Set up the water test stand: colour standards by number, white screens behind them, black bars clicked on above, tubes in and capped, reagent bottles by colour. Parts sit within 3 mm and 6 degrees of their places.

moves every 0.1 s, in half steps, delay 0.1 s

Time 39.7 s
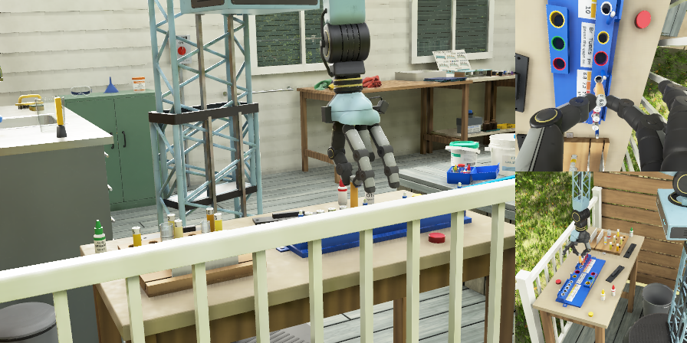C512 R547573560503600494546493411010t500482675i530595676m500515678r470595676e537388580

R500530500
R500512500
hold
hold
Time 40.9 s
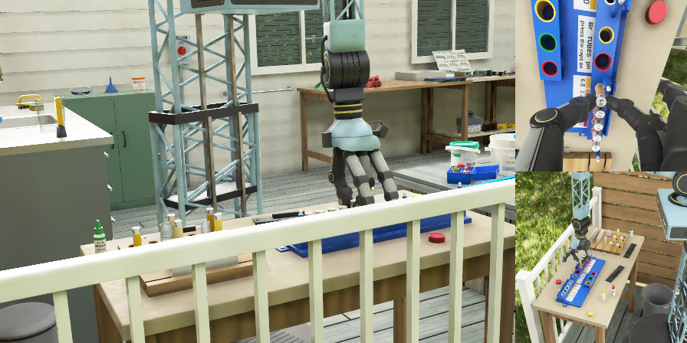C512 R547585560503600494546493411010t500482675i530595676m500515677r470595676e537401576

hold
hold
R500502500t500507497m500490496
R500506500t500502499m500496499
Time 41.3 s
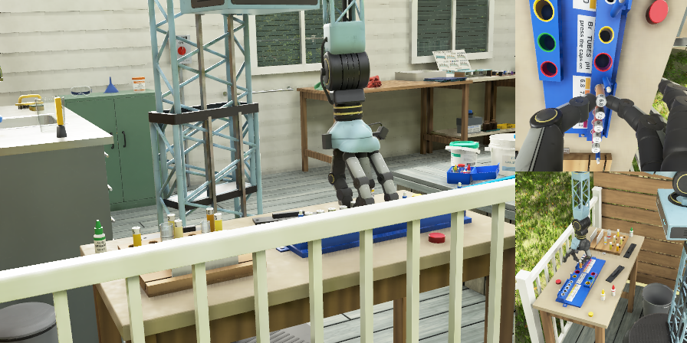C512 R547586560503600494546493411010t500482675i530595676m500515678r470595676e537402575

R500506500t500499500m500501500
R500504500
Rt500499500m500501500
R499496502t500499500
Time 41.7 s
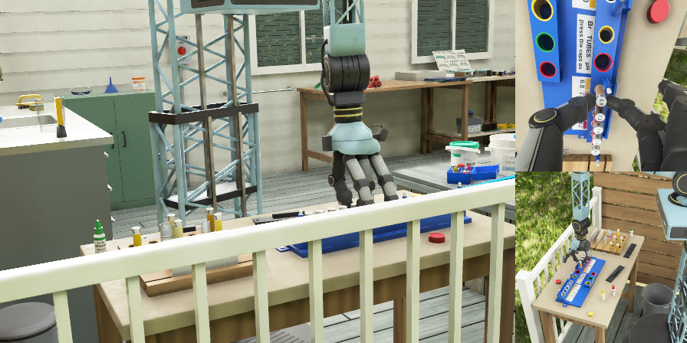C512 R547587560503600494546493411013t500481676i530595676m500517678r470595676e537403575

R499476502t500497500m500502500
R494456501t500494500i500510495m500506500r500510495
R472438504500496500500t500495500i500519489r500519489
R442436506500490500500i500520488r500520488
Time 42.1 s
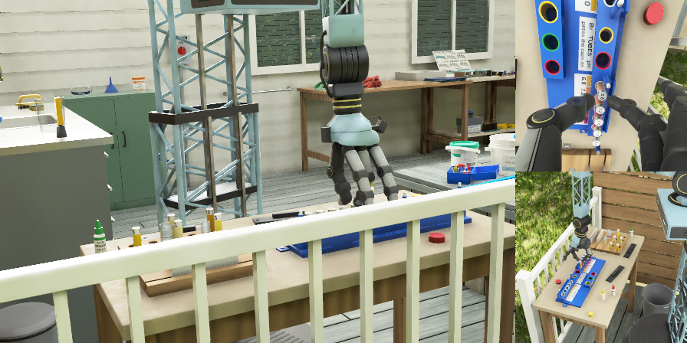C512 R546581560504600494546493412020t500477676i530600674m500520678r470599674e536398576

R404452511500486500500i500518488r500519487
R377476515500482500500i500511492r500513491e378472469
R365496517500480500500i500508494r500508494
R363504516500478500500i500505496r500504497
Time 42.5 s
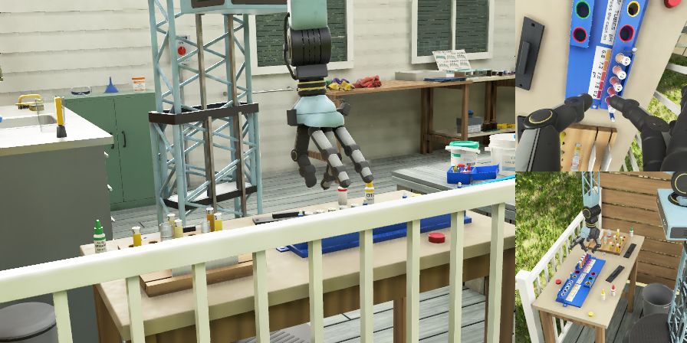C512 R526572563504600493556492417025t500475676i530620661m500523678r470622659e519388573

R363508519502476501500
R365510520502476501500i500501499r500501499
R363510519500478500500
R363510519500480500500
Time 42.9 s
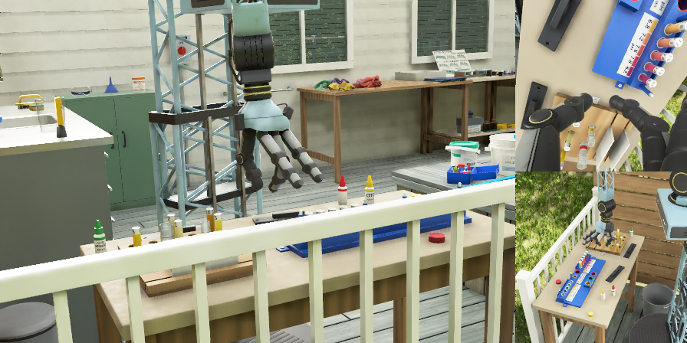C512 R497574566505600495569493428025t500475676i530624658m500523678r470624658e492389568

R372510517500484500500i500502498r500502498
R389516516500486500500
R423532511
R459548505502496501500
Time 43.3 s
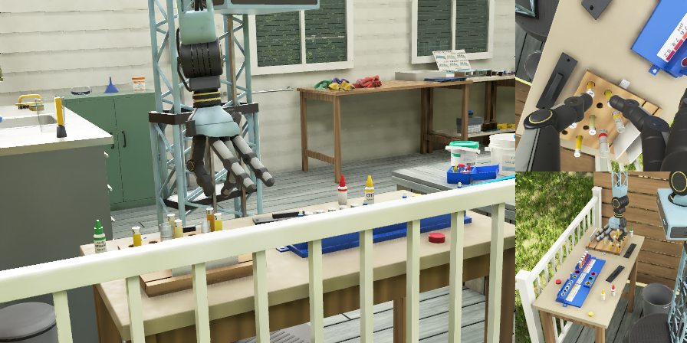C512 R472577570506600495577492437025t500475676i530623659m500523678r470623659e466392569

R486554500
R499548502
R502528501
R500510500
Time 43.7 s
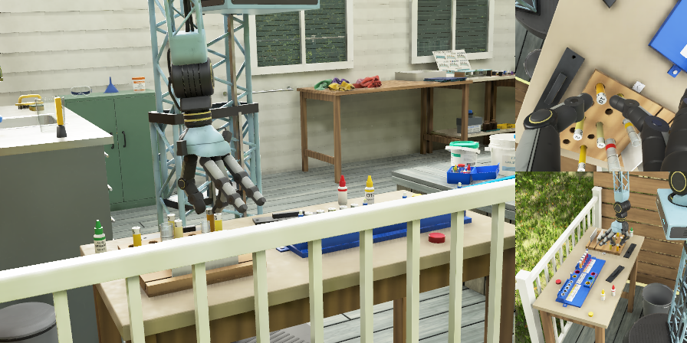C512 R469587570505600496578493437025t500475676i530623659m500523678r470623659e461402566

hold
hold
R500500500t500502500i500502498m500498500r500502498
R501502498t500505500m500495500
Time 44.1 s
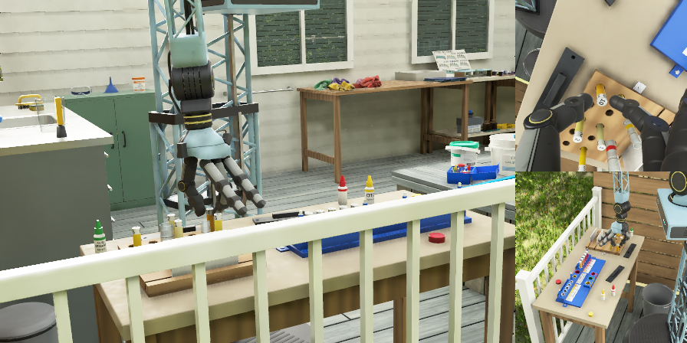C512 R469588570505600496578493437025t500475676i530623659m500523678r470623659e461403566

R503504499
Rt500505500i500502498m500495500r500502498
Rt500505500m500495500
R500494500t500505500m500495500
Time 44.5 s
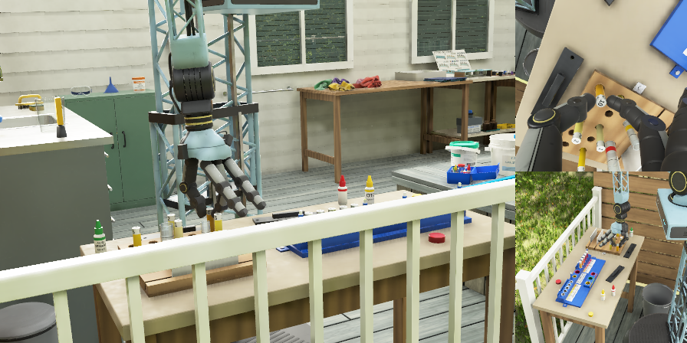C512 R469588570505600496578493437015t500480676i530622659m500518678r470622659e462404566

R500476500t500501500m500499500
R502458501t500503498i500502498m500494497r500502498
R515452502t500506497i500498501m500488495r500498501
R534454502t500509496i500494505m500485493r500494505
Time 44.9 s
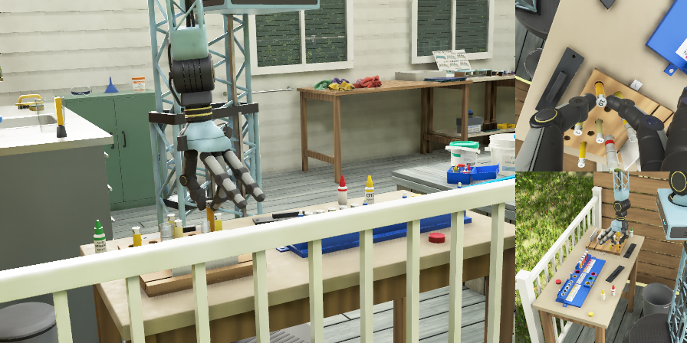C512 R469583570505600495578493437012t500481676i530621660m500516678r470621660e462399567

R566460501i500493506r500493506
R595466503t500509497i500494504m500486495r500494504
R617474505i500495504m500487495r500495504
R625480507i500495503r500495503e614480503
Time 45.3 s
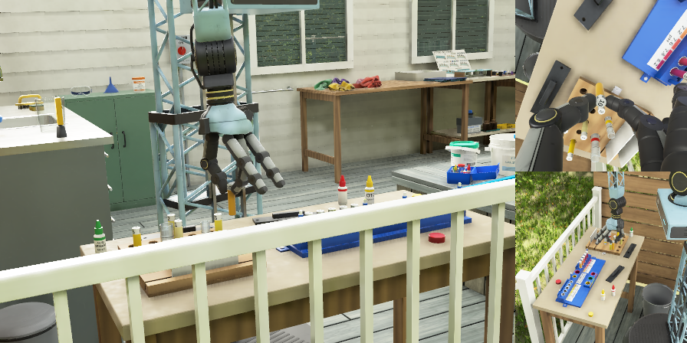C512 R485575570505600495578493437010t500482675i530611668m500515677r470611668e474391568

R629482505i500494504r500494504e615482508
R627480504e620480516
R628480507i500495503r500495503
R628482507
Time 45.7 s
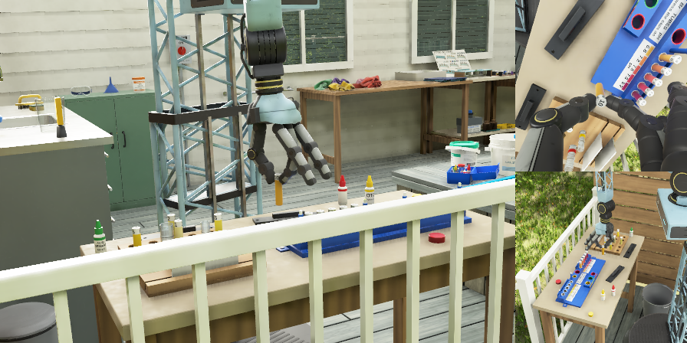C512 R511571572505600496578493437010t500482675i530606672m500515678r470606672e499387570

R626482506
R627482504
R627482504i500498501r500498501
R628482507
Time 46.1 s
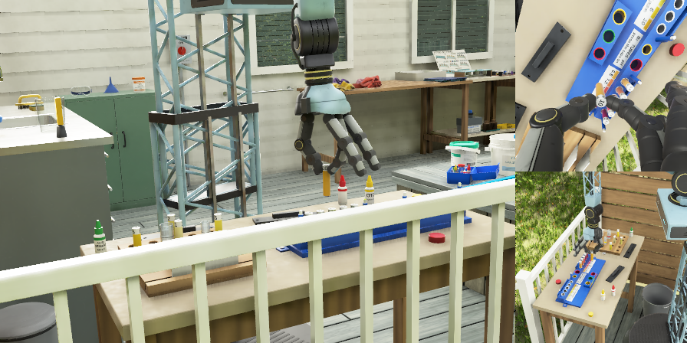C512 R538567573505600496578493437010t500482675i530603673m500515678r470603673e524383577

R626480506
R626480506
R622486505i500498501r500498501
R613494504
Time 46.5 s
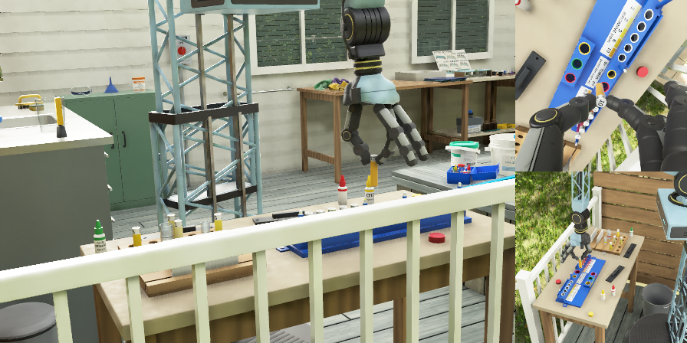C512 R564563574505600496578493437010t500482675i530602674m500515678r470602674e546380589

R586508502498500499500
R558522501
R528544501
R510558499
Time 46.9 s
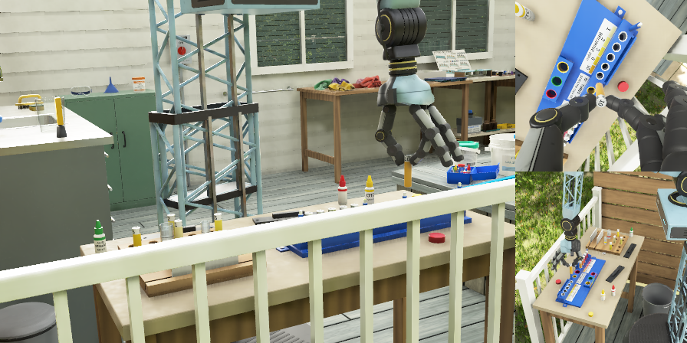C512 R581566575505600496578493437010t500482675i530600674m500515678r470600674e560383598

R502564501
R500554500
R497532501
hold
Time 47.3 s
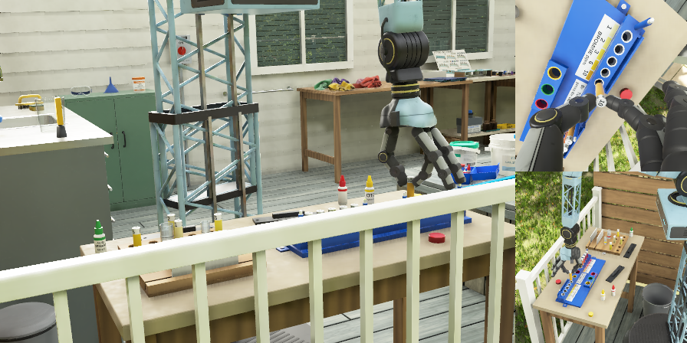C512 R581578575505600496578493437010t500482675i530600674m500515678r470600674e563394595

R500500500
hold
hold
R500504500
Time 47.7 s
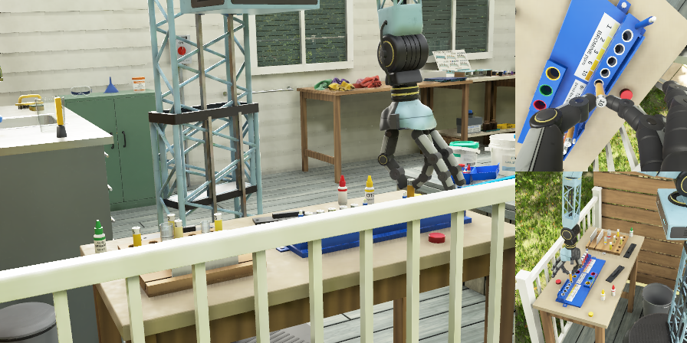C512 R581578575506600495578493437010t500482675i530600674m500515678r470600674e563396594

R500510500502500501500
R500520500
R500526500
R500528500
